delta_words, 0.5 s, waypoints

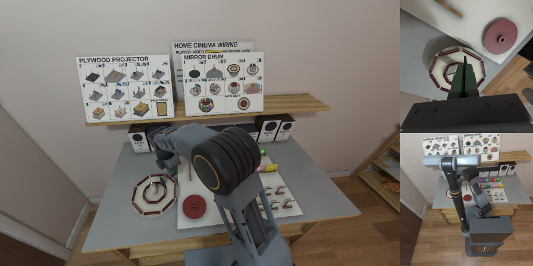R -124 552 422, 11 99 2, 73 -7 -68, 3. Base. Head -6 39. Camera 740, 0 63 78, 100 0 0

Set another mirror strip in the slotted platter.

R left 80 down 1 away 10 tipaway 4 cw 32 tipright 1 close 3 B500500500
